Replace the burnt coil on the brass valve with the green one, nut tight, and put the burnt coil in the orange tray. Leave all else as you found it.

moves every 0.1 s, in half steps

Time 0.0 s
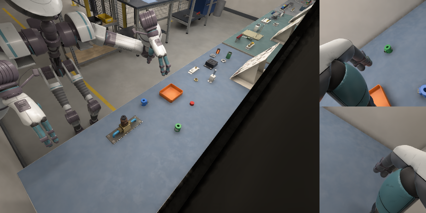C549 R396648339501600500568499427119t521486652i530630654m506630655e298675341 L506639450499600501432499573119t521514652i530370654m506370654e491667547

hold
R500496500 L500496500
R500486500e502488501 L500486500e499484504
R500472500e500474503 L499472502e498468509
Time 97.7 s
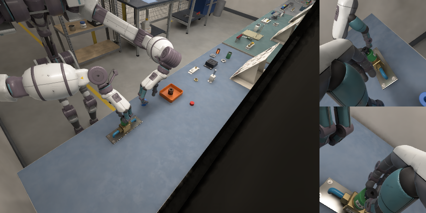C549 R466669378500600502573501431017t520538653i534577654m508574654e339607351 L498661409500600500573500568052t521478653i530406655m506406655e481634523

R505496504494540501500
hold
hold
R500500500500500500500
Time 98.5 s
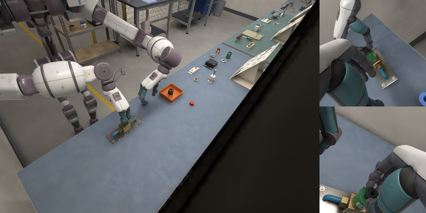C549 R466669378500600500559500420017t521538653i533578654m508574654e343609353 L498661409500600500573500568052t521478653i530406655m506406655e481634523

hold
hold
hold
R504498501t504509498
R506496502499498502500t502504499i500497499m500499500
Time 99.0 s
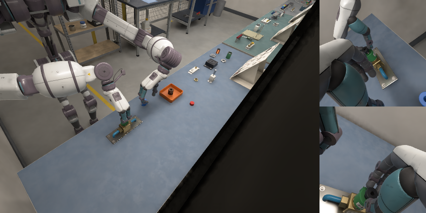C549 R466669378500600500560500420017t521538653i533578654m508574654e343609353 L498661409500600500573500568052t521478653i530406655m506406655e481634523

R506496502500496500500t500500499i500501500m500501500
R504496501500494500500t500499500
R503498502500490500500i500501500m500501500
R502498501500482500500t501500500i500502500m500501500
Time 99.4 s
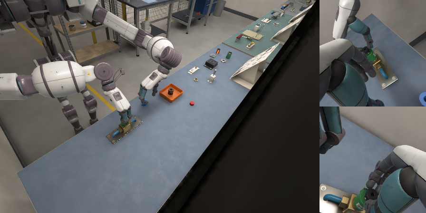C549 R467669378500600500564500423022t520535653i533579654m508576654e343608353 L498661409500600500573500568052t521478653i530406655m506406655e481634523

R500500500500454500500t501500500i500503500m500502500
R500500500501426498500t501496500i500505500m500506500e445484476
R498500499501414498500t501495500m500509499e445468473
R498498496503416500500m501507500e456462479
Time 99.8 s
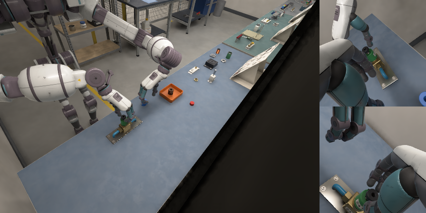C549 R467669378499600499593500464032t522532653i533584654m508584654e335605349 L498661409500600500573500568052t521478653i530406655m506406655e481634523

R500500497503418500500t500499500m501503500e472454484
R501500498504426498500e489436489
R501500498504434498500e500436493
R501498496504440498500e508458499
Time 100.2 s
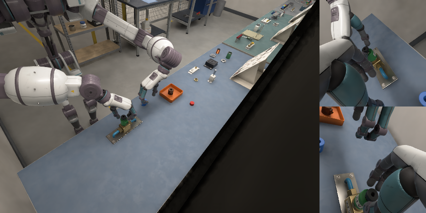C549 R467669378500600499599501514033t522531653i533584654m509585654e332593346 L498661409500600500573500568052t521478653i530406655m506406655e481634523

R500498497503440500500
R500498497503438500500
R500502500503436500500
R501502498503434500500e533544516
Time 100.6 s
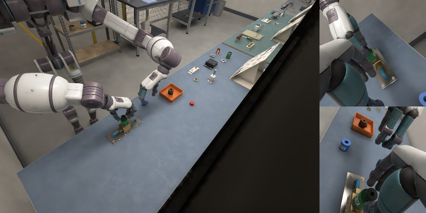C549 R466669378501600499583500555033t522531653i533584654m509585654e335597348 L498661409500600500573500568052t521478653i530406655m506406655e481634523

R503502500502432501500
R502500501500422503500
R500502503500410503500e587524544
R502502501500400503500
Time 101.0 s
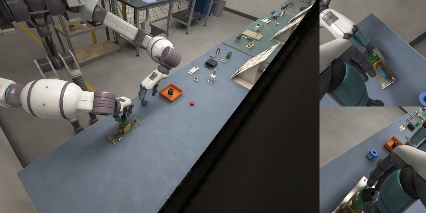C549 R467669377501600499539500592033t522531653i533584654m509585654e347604354 L498661409500600500573500568052t521478653i530406655m506406655e481634523

R502502501500390503500e625498570
R500504503500382503500
R503500502499378504500e637478597
R502496504499398504500
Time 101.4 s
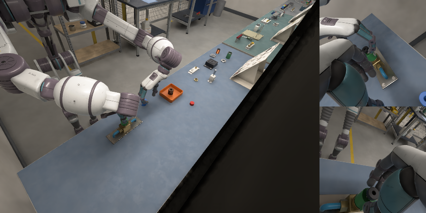C549 R467670377502600501459500591033t522531653i533584654m509585654e371603369 L498661409500600500573500568052t521478653i530406655m506406655e481634523

R502496504496444505500
hold
R497500498498498503500
R497500498
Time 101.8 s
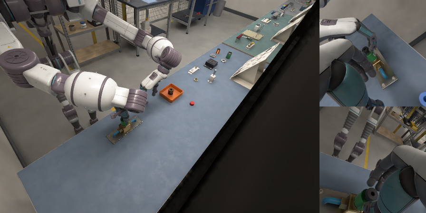C549 R467669377500600500446500584033t521531653i533584654m509585654e379601376 L498661409500600500573500568052t521478653i530406655m506406655e481634523

hold
hold
hold
Rt500504500i500497500m500496500
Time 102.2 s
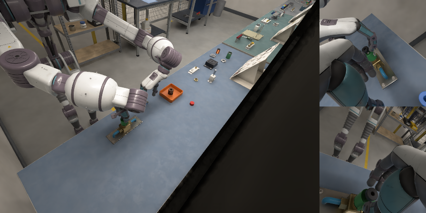C549 R467669378500600500446500584033t522531653i533584654m509585654e379601376 L498661409500600500573500568052t521478653i530406655m506406655e481634523

R498498499500502500500
R498500499500504500500t500504500i500497500m500496500
R500500500500504500500t500503500i500497500m500496500
R500500500500504500500t500503500i500497500m500496500
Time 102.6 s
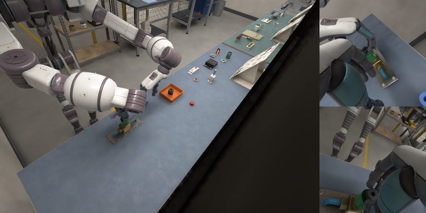C549 R467669377500600500448500585023t522536653i533580654m509579654e378602375 L498661409500600500573500568052t521478653i530406655m506406655e481634523

R500500500500508500500i500497500m500496500
R500500500500518500500t500498500i500497500m500499500
R500500500500546500500i500497500m500501500e460504467
R498500499500576500500t500499500i500501500m499500500
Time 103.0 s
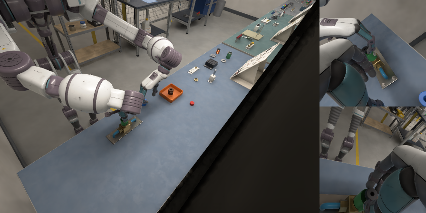C549 R467669378499600499469501595023t522535653i533577654m509578654e374602372 L498661409500600500573500568052t521478653i530406655m506406655e481634523

R498500496500600500500t500505500i500500499m500498500e394512421
R497500498501612498500t500510498i500497499m500495499
R498498499502610497500t501512497i499495499m500495498e374504424
R500494500501602496500m500495498
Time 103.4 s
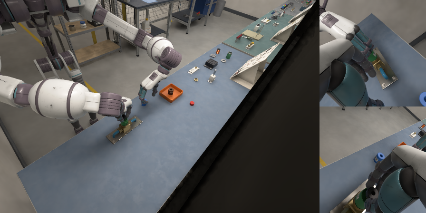C549 R467670377498600499542502590018t521539652i534578654m509577654e353604357 L498661409500600500573500568052t521478653i530406655m506406655e481634523

R500494500501592496500i499495499m499494498e405470453
R500496503501580496500e425458463
R502494501501570496500
R502496501501566496500e459448478
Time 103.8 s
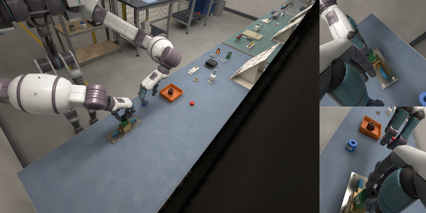C549 R466670378498600499584502554017t521538653i533576654m508575654e338596349 L498661409500600500573500568052t521478653i530406655m506406655e481634523

R502496501501564496500
R502496501500560497500
R502496501498556499500t501511498m500498499e490462497
R500498503500556500500e490502497
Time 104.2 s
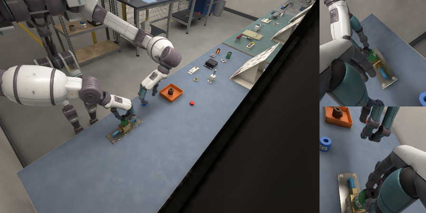C549 R466669378499600500599501515017t521538653i533576654m508575654e334586347 L498661409500600500573500568052t521478653i530406655m506406655e481634523

R500498503500558500500e487544497
R500500503498568499500e490584503
R502498501498578499500e503608512
R502498501497586500500e520614523
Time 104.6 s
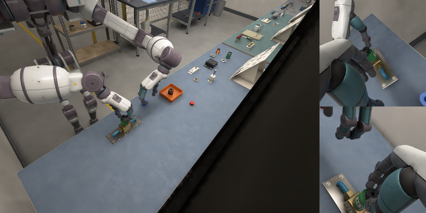C549 R466669378500600501594500466017t520538653i533576654m508575654e332600347 L498661409500600500573500568052t521478653i530406655m506406655e481634523

R503500502497596500500t504510497m500496499
R503498502496600502500
R503496502496572502500
R503498502496534502500
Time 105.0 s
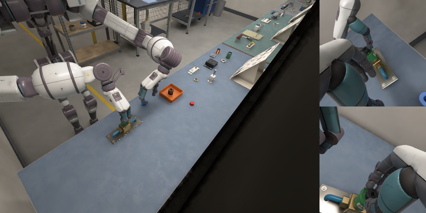C549 R467669378501600501561500420017t521538653i533576654m508575654e342612353 L498661409500600500573500568052t521478653i530406655m506406655e481634523

R502498501
hold
R500500500500500500500
hold
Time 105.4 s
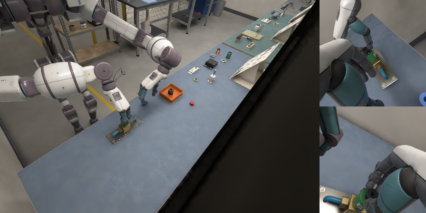C549 R467669378501600500559499419017t521538653i533576654m508575654e343613354 L498661409500600500573500568052t521478653i530406655m506406655e481634523

hold
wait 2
R502498501500498503500t501505499i500498499m500498499
Rt500499500i500501500m500501500
R503498502500496503500
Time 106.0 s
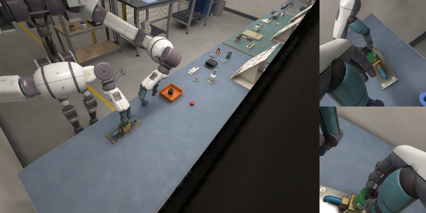C549 R467669378501600500560500420019t521537653i533577654m508576655e343613354 L498661409500600500573500568052t521478653i530406655m506406655e481634523

R502500501500494503500i500501500m500501500
R500500500499492502500t500499500i500501500m500501500
R500500500500482500500i500502500m500501500
R500500500500454500500t500495500i500505500m500506500e463490482
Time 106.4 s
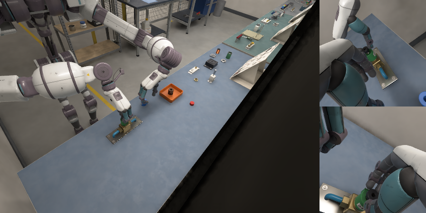C549 R467669378500600500568500427023t521535653i533578654m508578655e342612353 L498661409500600500573500568052t521478653i530406655m506406655e481634523

R498502499502426501500t501495500i500506500m500509499
R497500498503412500500m501508499e443470472
R498502496503410500500t500499500i500503501m501503500e454454475
R498500496504414498500e471426478
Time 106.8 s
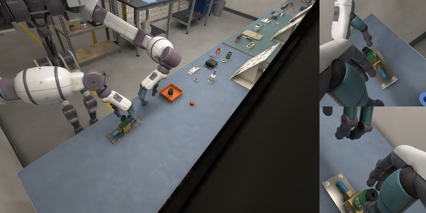C549 R467669378499600499598501479034t521531653i533584655m509586654e333606348 L498661409500600500573500568052t521478653i530406655m506406655e481634523

R500500497504424498500m500498500e490420487
R501496496504434498500m500499500e499446494
R501498498504438498500e507478500
R501502498503438500500
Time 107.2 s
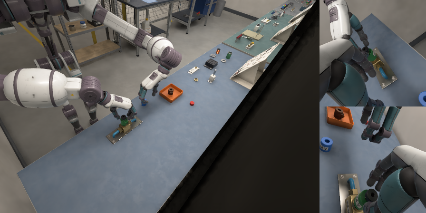C549 R467669378500600499596500527033t521531653i533585655m509585654e333594347 L498661409500600500573500568052t521478653i530406655m506406655e481634523

R501502498503436500500
R500502500503434500500
R500502500502434501500
R500500500502428501500e555530524
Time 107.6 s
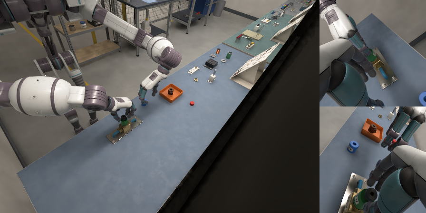C549 R467669378501600499574500567033t521531653i533585655m509585654e337602349 L498661409500600500573500568052t521478653i530406655m506406655e481634523

R502500501502418501500
R502502501502408501500
R502504501500396503500e615506560
R502502501499386504500
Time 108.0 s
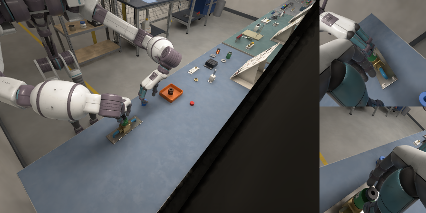C549 R467670377502600500515500599033t521531653i533585655m509585654e354606358 L498661409500600500573500568052t521478653i530406655m506406655e481634523

R502498504499382504500e637478587
R501500506499382504500
R500498503499410504500
R500498503499454504500
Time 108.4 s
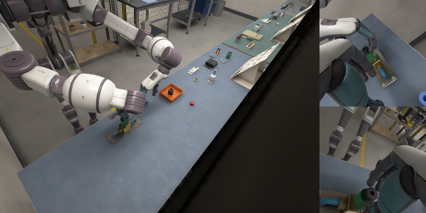C549 R467670378501600501448499585033t521531653i533585655m509585654e377603374 L498661410500600500573500568052t521478653i530406655m506406655e481634523

hold
hold
hold
hold
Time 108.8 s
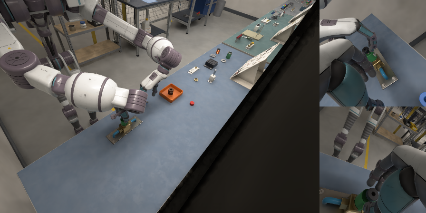C549 R467670377500600501446500584033t521531653i533585655m509585654e379603376 L498661409500600500573500568052t521478653i530406655m506406655e481634523

Rt500502500i500497500m500498500
Rt500505500i500494500m500495500
R500498500498502499500i500494500
R498498499500504500500t500504500i500494499m500495500
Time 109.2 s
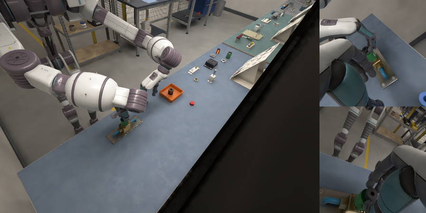C549 R467669378500600500447500585024t521535653i533579655m509580654e379603376 L498661409500600500573500568052t521478653i530406655m506406655e481634523

R498500499500504500500t500504500i500494499m500495500
R500502500500506500500t500504500i500499500m500495500
R502500501500508500500t500499500m500495500e493494492
R500500500500518500500t500502499i500499499m500499499e487496487
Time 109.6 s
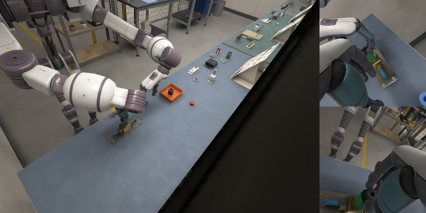C549 R467669378500600500451500587020t521536653i534578655m509576655e378602375 L498661409500600500573500568052t521478653i530406655m506406655e481634523

R500500500500546500500t501507498i499496499m500498499
R500500497500576500500t501510498i499495499
R498502496500598500500t501510498i499494499m499497499e393518423
R497500498501610498500t502511497i499493498m499496498
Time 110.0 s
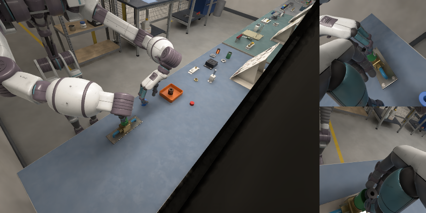C549 R467669377499600498505502600018t520538653i534577655m509576654e365605365 L498661409500600500573500568052t521478653i530406655m506406655e481634523

R497500500501610498500e372506424
R498500499501604496500
R500498500501594496500m500497499e402474450
R499498502501582496500e424460462
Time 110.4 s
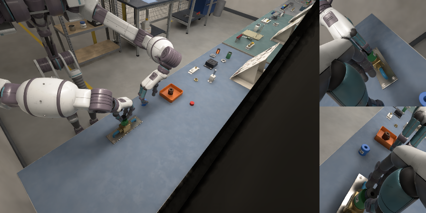C549 R467669377498600499569502572018t520538653i534577655m508575654e343603352 L498661409500600500573500568052t521478653i530406655m506406655e481634523

R499498502501572496500
R499500502501568496500e456452479
R500498500500564497500
R502498501500560497500
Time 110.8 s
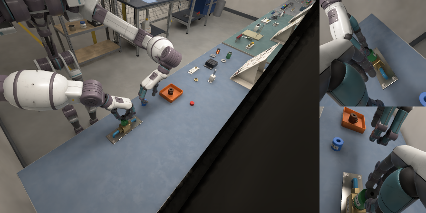C549 R467669377499600500594501533018t520538653i534577655m508575654e335593347 L498661409500600500573500568052t521478653i530406655m506406655e481634523

R500498503500558497500e488476493
R500498503498558499500e488514496
R500500503500562500500e490556500
R502500504498572499500e496592509
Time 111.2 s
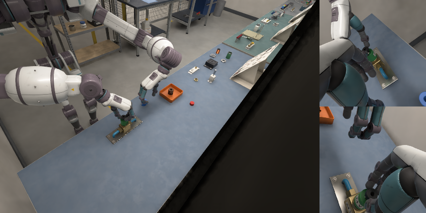C549 R466669378499600501600501490018t520538653i534576655m508575654e332594346 L498661409500600500573500568052t521478653i530406655m506406655e481634523

R502500504497580500500e509618522
R502498504497590500500e531612532
R503500502497598500500
R503498502496596502500
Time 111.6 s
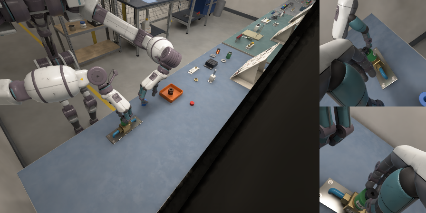C549 R466669378501600502573501432018t520538653i534576654m508575654e337615351 L498661409500600500573500568052t521478653i530406655m506406655e481634523

R502496504496562502500
R503498502t505511497m500498499
hold
hold
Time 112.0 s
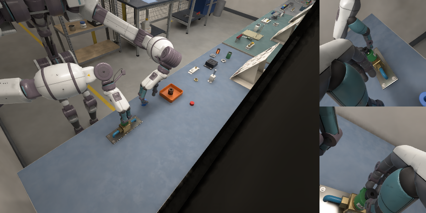C549 R466669378500600501560500420018t520538653i534576655m508575654e343617355 L498661409500600500573500568052t521478653i530406655m506406655e481634523

R500500500500500500500
hold
hold
hold
R503498502499498502500t503509498i499494498
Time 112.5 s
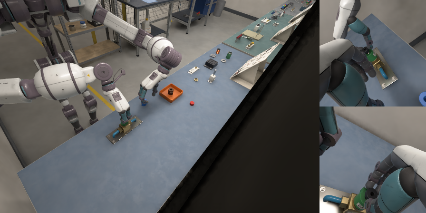C549 R466669378501600501559500420018t521538653i534576655m508575653e342617355 L498661409500600500573500568052t521478653i530406655m506406655e481634523

Rt501503500i500498500m500499500
R503498502499496502500t500499500i500501500m500501500
R503498502499494502500
R503500502499490502500i500501500m500501500
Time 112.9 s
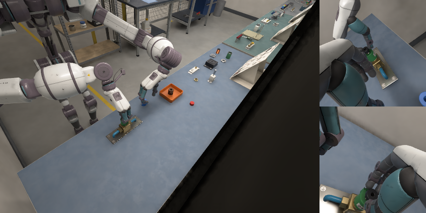C549 R467669378500600500562500421021t520536653i534577655m508577654e343617355 L498661409500600500573500568052t521478653i530406655m506406655e481634523

R502500501500482500500t501500500i500501500m500501500
R500500500500454500500t501498500i500503500m500503500
R498500499500426500500t501494500i500507500m500507500e445482473
R497500498501410498500m500508500e443460469
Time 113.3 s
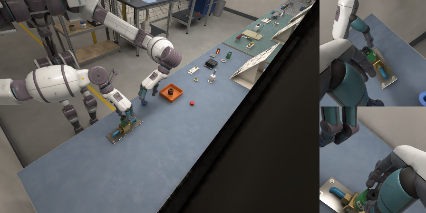C549 R467669378499600499587500450030t521532653i534582655m508582654e337615352 L498661409500600500573500568052t521478653i530406655m506406655e481634523

R498500496503408500500t500497500m501505500e457418467
R500498497503412500500t500501500m501501500e478388473
R501496496504424498500t500501500e495392484
R501496496504434498500e502434494
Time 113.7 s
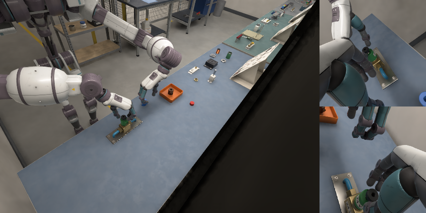C549 R467669378499600498600501506033t521531653i534585655m509585654e332596346 L498661409500600500573500568052t521478653i530406655m506406655e481634523

R501498496504440498500
R500500497503440500500
R500502497504438501500
R501500498504434501500e527540513
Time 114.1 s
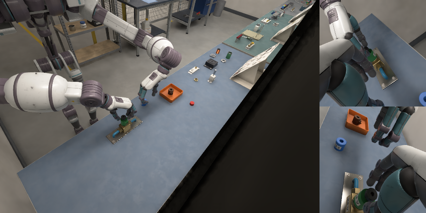C549 R466669377500600499588500548033t521531653i534585655m509585654e334597347 L498661409500600500573500568052t521478653i530406655m506406655e481634523

R502500501502434501500
R502500501502428501500
R502500501502418501500e572528535
R502502501502408501500
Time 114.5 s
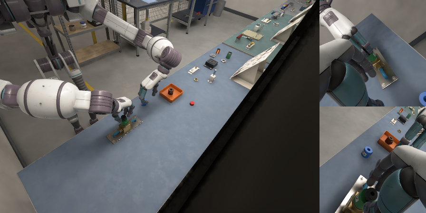C549 R467669377501600500551500586033t521531653i534585655m509585654e344605352 L498661409500600500573500568052t521478653i530406655m506406655e481634523

R502502501500396503500e613504559
R500502503500386503500
R503498502500380503500e637480590
R502498504499378502500
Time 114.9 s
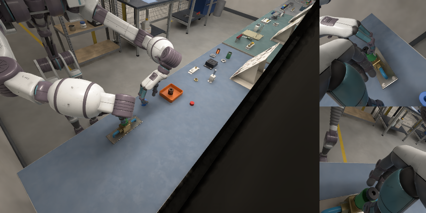C549 R467670377502600501473500596033t521531653i534585655m509585654e366605366 L498661409500600500573500568052t521478653i530406655m506406655e481634523

R502496504498410503500
R499498504498458506500
R498498499496490505500
hold
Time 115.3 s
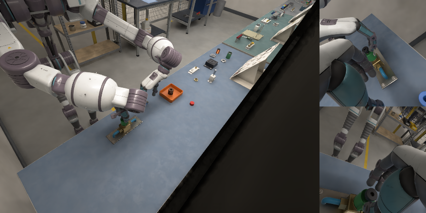C549 R467669377500600500446500584033t521531653i534585655m509585654e378602375 L498661409500600500573500568052t521478653i530406655m506406655e481634523

hold
hold
Rt500502501i500497500m500499501
Rt500504501i500494500m500496501
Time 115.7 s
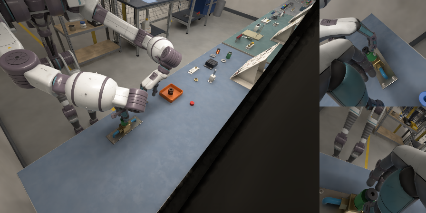C549 R467669378500600500446500584031t521532653i534583655m509584655e379602376 L498661409500600500573500568052t521478653i530406655m506406655e481634523

R500502500500502500500t500505500m500495500
Rt500506500i500494500m500494500
R500500500500504500500t500506500i500494500m500494500
R500498500500506500500t500501500i500494500m500495500
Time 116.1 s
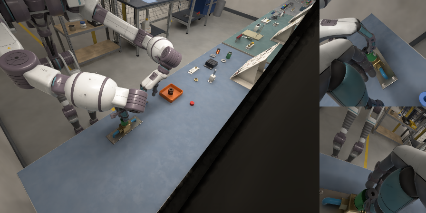C549 R467669377500600500448500586020t521537654i534577655m509578655e378603376 L498661409500600500573500568052t521478653i530406655m506406655e481634523

R500500500500508500500t500503499i499498499m500499499
R498500499500516500500t501507497i499497498m499498498e485498486
R498500499500546500500t501512497i499495498m499496498
R500500500500576500500t502514496i499494498m500495498e423512439
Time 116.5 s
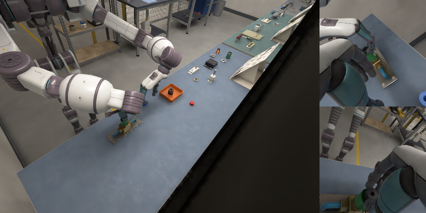C549 R467670377499600499469501595018t520538653i534576655m509576654e374603372 L498661409500600500573500568052t521478653i530406655m506406655e481634523

R498500499501600498500t502513497i499493498m500496499
R498498499501612498500e374514418
R498498499502610497500
R499498502501602496500e385494440
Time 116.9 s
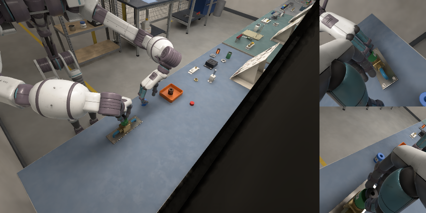C549 R467670377498600499542502591017t520539653i535576655m509576654e353605357 L498661409500600500573500568052t521478653i530406655m506406655e481634523

R499498502501594496500e402474450
R500498503501582496500e426456461
R502498501502572497500
R502498501501568496500
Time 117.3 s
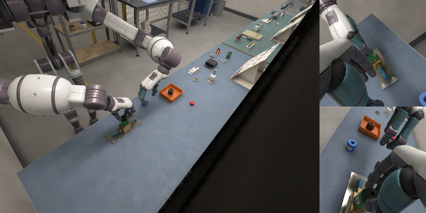C549 R466670377498600500585502553017t520538653i535576654m509575654e338598349 L498661409500600500573500568052t521478653i530406655m506406655e481634523

R502498501500564497500e471446485
R502496501500560497500
R502498501500558497500e486472495
R502498501498558499500e487516497
